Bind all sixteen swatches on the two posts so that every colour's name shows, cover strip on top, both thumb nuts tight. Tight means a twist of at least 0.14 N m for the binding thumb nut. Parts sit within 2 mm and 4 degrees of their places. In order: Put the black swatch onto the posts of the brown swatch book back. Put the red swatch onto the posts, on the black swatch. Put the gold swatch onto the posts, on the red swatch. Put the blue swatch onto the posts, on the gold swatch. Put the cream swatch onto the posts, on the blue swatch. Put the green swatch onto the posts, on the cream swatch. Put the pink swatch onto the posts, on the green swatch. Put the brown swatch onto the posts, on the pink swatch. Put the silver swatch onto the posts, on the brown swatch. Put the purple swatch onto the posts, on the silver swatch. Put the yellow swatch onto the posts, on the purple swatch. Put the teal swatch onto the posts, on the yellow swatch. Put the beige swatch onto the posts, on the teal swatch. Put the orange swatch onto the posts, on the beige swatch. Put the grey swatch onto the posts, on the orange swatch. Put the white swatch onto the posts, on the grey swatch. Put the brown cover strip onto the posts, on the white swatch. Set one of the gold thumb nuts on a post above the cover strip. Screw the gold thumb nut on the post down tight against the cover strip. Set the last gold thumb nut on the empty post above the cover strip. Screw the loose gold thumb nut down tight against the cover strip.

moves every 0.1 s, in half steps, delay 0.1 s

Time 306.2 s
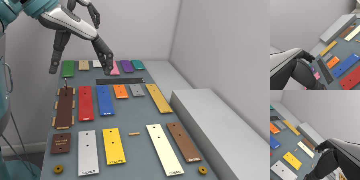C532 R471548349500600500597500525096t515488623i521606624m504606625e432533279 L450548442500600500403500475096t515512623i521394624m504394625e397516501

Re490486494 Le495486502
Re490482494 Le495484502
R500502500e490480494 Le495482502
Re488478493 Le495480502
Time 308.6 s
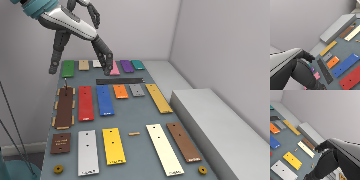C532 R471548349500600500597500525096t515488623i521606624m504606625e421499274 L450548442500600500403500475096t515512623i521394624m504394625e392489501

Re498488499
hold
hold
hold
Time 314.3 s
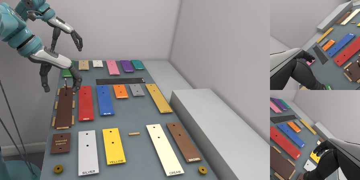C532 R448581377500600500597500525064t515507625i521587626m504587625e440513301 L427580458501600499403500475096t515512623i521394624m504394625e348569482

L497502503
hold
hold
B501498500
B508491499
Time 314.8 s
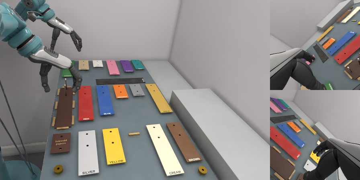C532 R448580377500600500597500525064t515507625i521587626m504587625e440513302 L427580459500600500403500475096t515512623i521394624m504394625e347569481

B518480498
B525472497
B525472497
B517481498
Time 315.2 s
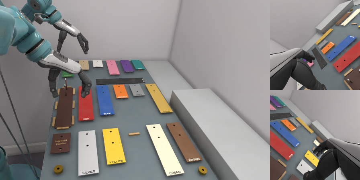C532 R459581369500600500597500525064t515507625i521587626m504587625e448513295 L438580451500600500403500476096t515512623i521394624m504394625e356569476

B506493499
hold
hold
hold
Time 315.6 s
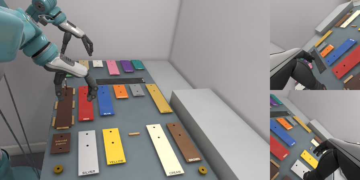C532 R461580367500600500597500524064t515507625i521587626m504587625e454513291 L441580449500600500403500476096t515512623i521394624m504394625e362569472

hold
hold
hold
hold
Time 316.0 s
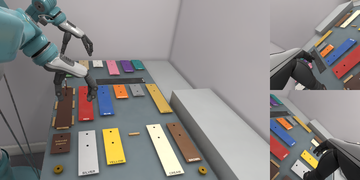C532 R462580367500600500597500524064t515507625i521587626m504587625e453513291 L441580449500600500403500476096t515512623i521394624m504394625e362569472

Li499500500m500510500
Li497500500m500534493
Li495500500m501554471
Li495500500m502547457
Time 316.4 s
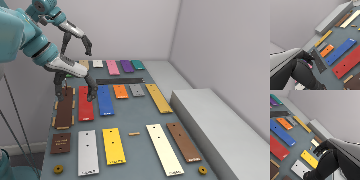C532 R462580367500600500597500524064t515507625i521587626m504587625e453513291 L441580449500600500403500476090t515512623i519394624m504420621e362569472

Lm502525463
hold
Lm500502493
Lm500500495
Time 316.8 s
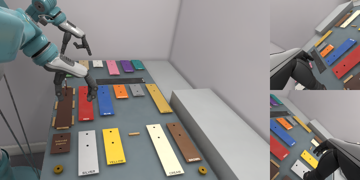C532 R462580367500600500597500524064t515507625i521587626m504587625e453513291 L441580449500600500403500476072t515512623i515395624m506456579e362569472

hold
hold
hold
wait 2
R514506497 L506504502500494500500t500496501i500509502
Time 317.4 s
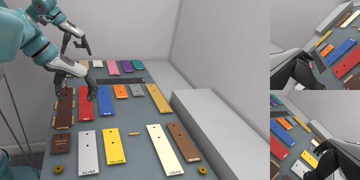C532 R462580367500600500597500524064t515507625i521587626m504587625e453513291 L441580449500600500403500476072t515512623i515395624m506456575e362569472

R528512494 L513508505500488500500t500491502i500515502
R545520490 L522514509500482500500t500489501i500516497
R559524487 L528516511500476500500t500488500i500511492
R573530484 L533520515500468500500t500490496i500504494
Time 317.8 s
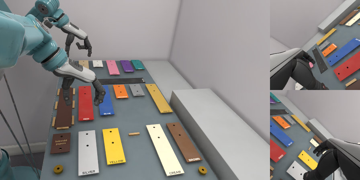C532 R469584365500600500597500524064t515507625i521587626m504587625e453513290 L445583450500600499406500466052t515502625i515412623m506456575e364570470

R583534481e497500492 L538524517500464500500t500490490i500503494
R590538479 L542526519500462500500t501488497i501509497m500501498
R592538478 L542526519501462498500t500503502i500501497m500500499
R590538479 L542526519503462499500t500502499
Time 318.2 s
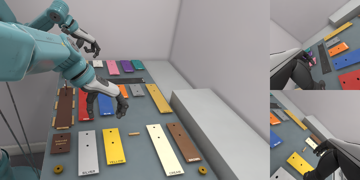C532 R487591361499600500597501524064t515507625i521587626m504587625e452514288 L453588454500600499419499442034t516488620i516420616m506456574e370572463

R583534481e506506517 L542524519502462501500t500497497i500501500
R571528483e509502521 L542524519500462500500t500483496i501513498m500500498
R558522489 L542526519501462498500t499500495i500499500m500500501
R542518491 L540526518501462498500t500499499i500501499m500500499
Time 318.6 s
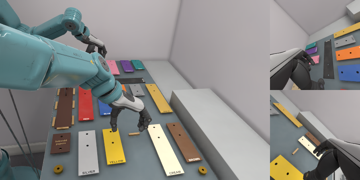C532 R504598357499600500597501524064t515507625i521587626m504587625e453515291 L462593458500600499438499421026t516482618i516425614m506456573e379571456

R530512495 L540524518500462500500t499508498i499492500m500500501
R515506495 L542526519500462500500
L543526517501462498500t500504498i500495501
R500500500 L543524517503462499500
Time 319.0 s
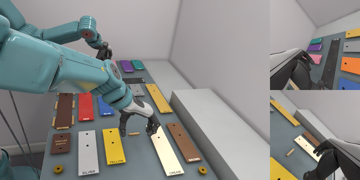C532 R509600356500600500597500525064t515507625i521587626m504587625e454516294 L471599462500600499463499407037t515489615i515418615m506456574e390569450

L542524519502462501500
L540526518500464500500e560456494
L539524515501466498500e561448503
L533520515501470498500e557446503
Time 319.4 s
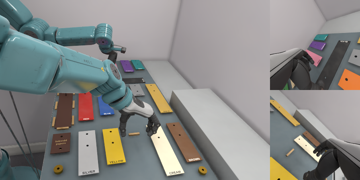C532 R509600356500600500597500524064t515507625i521587626m504587625e454516294 L480604466500600500490500400038t516490614i515416615m506456574e402561446

L527516513500474500500e552448499
L520512510500482500500e540456496
L512508507500488500500e527468498
L506504502
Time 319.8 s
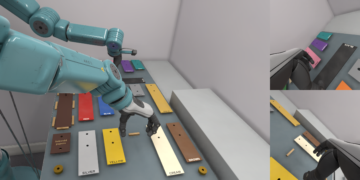C532 R509600356500600500597500524064t515507625i521587626m504587625e454516294 L485608468500600500507500400038t516490614i515416615m506456574e414550445

L502502501500498500500
hold
L500500500
hold
R500498500
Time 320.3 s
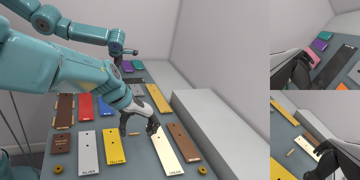C532 R509600356500600500597500524064t515507625i521587626m504587625e454516294 L486608469500600500509500400038t516490614i515416615m506456574e416547445

Re501504496 L500498500e496518505
Re503508493 Le494532509
Re504512489 Le494540510
Re503512488 Le496540509
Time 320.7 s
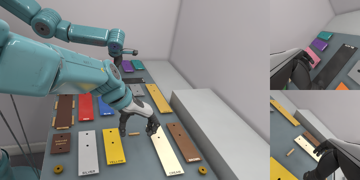C532 R509600356500600500597500524064t515507625i521587626m504587625e454517293 L486608469500600500509500400038t516490614i515416615m506456574e415551446

Re503516486 Le498544510
Re503518486 L500498500e500546511
R500498500e505520487 Le502548512
Re505520487 Le505546510
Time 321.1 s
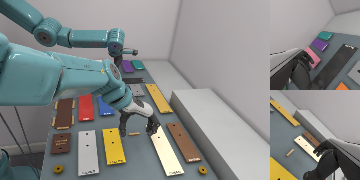C532 R509600356500600500597500524064t515507625i521587626m504587625e455521290 L486608469500600500509500400038t516490614i515416615m506456574e415560448

Re504520489 Le505544509
R500500500e504518489 L500500500e505540509
Re504518491 Le506534507
R500502500e503516493 L500502500e506526507
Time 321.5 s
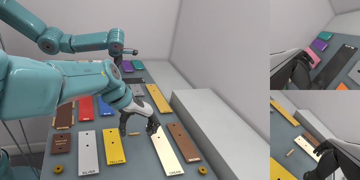C532 R509600356500600500597500524064t515507625i521587626m504587625e456525288 L486608469500600500509500400038t516490614i515416615m506456574e416570450

Re503512497 Le505520504
hold
hold
hold
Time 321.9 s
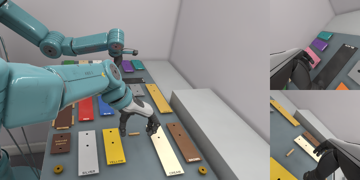C532 R509600356500600500597500524064t515507625i521587626m504587625e456528286 L486608469500600500509500400038t516490614i515416615m506456574e417574451

hold
hold
hold
L504500501500496500500
L509500504500492500500
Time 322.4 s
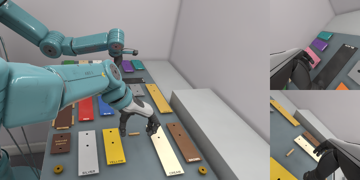C532 R509600356500600500597500524064t515507625i521587626m504587625e456528286 L486608469500600500509500400038t516490614i515416615m506456574e417574451

L515500506500488500500
L517500507500484500500
L517504507500484500500
L515510506500486500500e522476498
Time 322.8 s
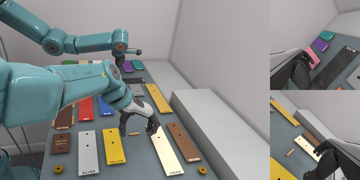C532 R509600356500600500597500524064t515507625i521587626m504587625e456528286 L488608470500600500518500402038t516490614i515416615m506456574e421570449

L509516504500490500500e514484503
L505516504e505494504
L501510503e499498502
hold
